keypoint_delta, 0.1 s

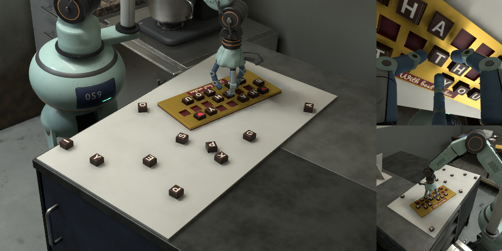R 159 988 1666, 1 100 0, -78 1 -62, 41, tips 0 -29 147, 24 14 146, -25 14 146. Base. Camera 1962, 2 56 83, 100 -3 0

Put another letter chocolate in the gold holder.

R499498498505500503497501498t500496500i504503501m496502501 B500500500
